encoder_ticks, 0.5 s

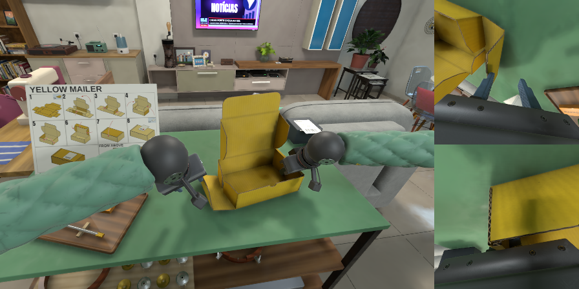R joints 113 33 -107 112 -103 63 -115, 780 0 23, 50 18 -85, -34 94 0, 9. L joints 136 71 -120 132 85 -68 87, 646 320 94, 54 -12 -83, -32 89 -33, 52. Torso joints 455. Camera 248 258 498, 82 -2 -57, -1 -100 3
3337,2422,834,3327,881,2768,736,9,3596,2854,688,3544,3013,1270,3033,52,455

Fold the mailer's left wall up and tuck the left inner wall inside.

3329,2422,828,3332,853,2756,753,8,3495,2910,718,3549,3015,1559,3092,84,455
